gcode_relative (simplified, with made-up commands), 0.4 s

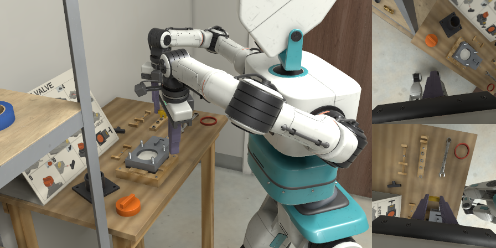R 336 -387 123, 0 -1 -100, -80 60 -1, 35. L 379 -5 193, 1 -18 -98, 9 -98 18, 0. Base. Camera 583 1008 804, -20 -86 -46, -97 24 -2

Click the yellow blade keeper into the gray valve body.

T1 G91 G1 X25.1 Y80.8 Z-5.8 A0.0 B0.0 C0.0 S0.3
T2 G91 G1 X42.2 Y-100.0 Z-31.5 A-5.1 B-0.7 C2.0 S0.0
